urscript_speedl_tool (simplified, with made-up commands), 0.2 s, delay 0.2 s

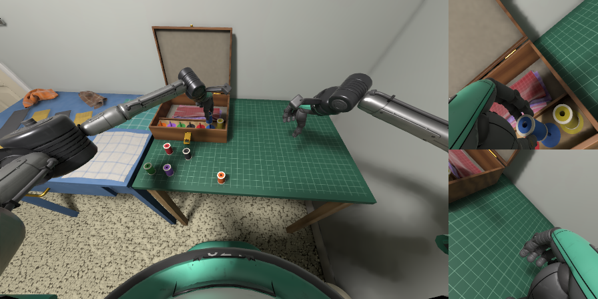R 239 373 395, 0 100 1, -14 -1 99, 60, tips 15 9 124, 21 84 125, 4 85 126, -13 85 122, -28 87 110. L -68 420 520, 1 100 -1, -9 -1 -100, 22, tips 14 -26 124, 25 -63 126, 7 -63 125, -10 -43 56, -22 -42 51. Base. Head 0 48. Camera 547, 0 79 61, 100 0 0

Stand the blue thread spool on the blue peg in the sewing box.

right: speedl(in_tool([0.000, 0.000, 0.000, 0.00, 0.00, 0.00]), a=5)
right: rq_move(95)
right: set_thumb([0.000, 0.000, 0.000])
right: set_index([0.000, 0.000, 0.000])
right: set_middle([0.000, 0.000, 0.000])
right: set_ring([0.000, 0.000, 0.000])
right: set_little([0.000, 0.000, 0.000])
left: speedl(in_tool([0.001, -0.003, 0.015, 0.00, 0.00, 0.00]), a=5)
left: rq_move(237)
left: set_thumb([0.000, 0.000, 0.000])
left: set_index([0.000, 0.000, 0.000])
left: set_middle([0.000, 0.000, 0.000])
left: set_ring([0.000, 0.000, 0.000])
left: set_little([0.000, 0.000, 0.000])
set_base([0.000, 0.000, 0.00])
set_head([0.00, 0.00])
